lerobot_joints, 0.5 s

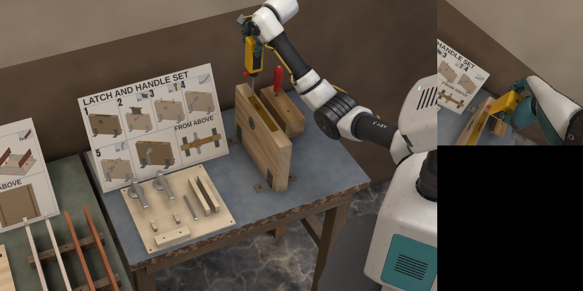R joints 57 30 73 5 -97 23, 577 -520 385, 2 1 -100, 76 -65 1, 35, tips 17 21 124, 24 72 125, 5 72 125, -11 43 56, -22 41 51. Torso joints 401. Base. Camera 5 871 1498, 31 -63 -71, -90 -44 0
{"j1.pos": 56.5, "j2.pos": 30.0, "j3.pos": 73.4, "j4.pos": 4.5, "j5.pos": -96.7, "j6.pos": 22.8, "grip.pos": 37, "thumb_x.pos": 17.1, "thumb_y.pos": 21.4, "thumb_z.pos": 124.0, "index_x.pos": 23.5, "index_y.pos": 71.9, "index_z.pos": 125.4, "middle_x.pos": 5.5, "middle_y.pos": 71.8, "middle_z.pos": 124.9, "ring_x.pos": -10.6, "ring_y.pos": 42.6, "ring_z.pos": 55.7, "little_x.pos": -22.0, "little_y.pos": 41.5, "little_z.pos": 51.1, "t1.pos": 401.2, "forward.pos": 0.0, "left.pos": 0.0, "turn_left.pos": 0.0}

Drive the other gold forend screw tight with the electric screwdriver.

{"j1.pos": 56.2, "j2.pos": 29.9, "j3.pos": 72.9, "j4.pos": 4.3, "j5.pos": -96.7, "j6.pos": 23.2, "grip.pos": 21, "thumb_x.pos": 20.9, "thumb_y.pos": 61.5, "thumb_z.pos": 107.9, "index_x.pos": 21.6, "index_y.pos": 51.4, "index_z.pos": 119.3, "middle_x.pos": 5.4, "middle_y.pos": 52.7, "middle_z.pos": 118.1, "ring_x.pos": -10.8, "ring_y.pos": 42.8, "ring_z.pos": 55.3, "little_x.pos": -21.5, "little_y.pos": 41.3, "little_z.pos": 51.7, "t1.pos": 401.0, "forward.pos": -0.1, "left.pos": -0.1, "turn_left.pos": 0.0}
